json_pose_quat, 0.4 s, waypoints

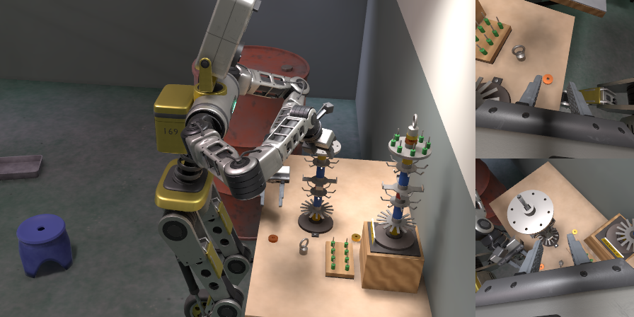R 394 -104 342, 32 52 -79, 89 -45 6, 46. L 246 -60 113, 4 -73 -68, -100 -5 0, 48. Base. Camera 339 -1601 1205, -11 85 -52, 99 14 1
{"right": {"position": [0.394, -0.104, 0.342], "rotation": [0.144, -0.803, -0.502, -0.286], "gripper": 0.046}, "left": {"position": [0.246, -0.060, 0.113], "rotation": [0.276, 0.664, -0.632, 0.290], "gripper": 0.048}, "base": [0.000, 0.000, 0.000]}

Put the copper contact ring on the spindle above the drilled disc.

{"right": {"position": [0.398, -0.184, 0.288], "rotation": [0.093, -0.784, -0.576, -0.213]}, "left": {"position": [0.260, -0.094, 0.075], "rotation": [0.283, 0.650, -0.646, 0.284]}}
